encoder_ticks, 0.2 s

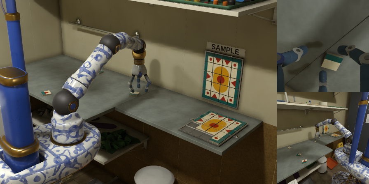R joints -3 48 21 66 -17 69 -87, 623 144 54, 0 -2 -100, -36 93 -1, 68, tips 0 -42 146, 36 21 147, -36 21 147. Torso joints 513. Base. Camera -663 -1242 838, 62 68 -39, 74 -68 1
2009,2591,2285,2800,1852,2835,1056,68,0,-42,146,36,21,147,-36,21,147,513,0,0,2048

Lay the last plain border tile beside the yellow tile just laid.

1973,2630,2304,2737,1836,2866,1004,68,0,-43,147,36,21,147,-36,21,147,513,0,0,2048
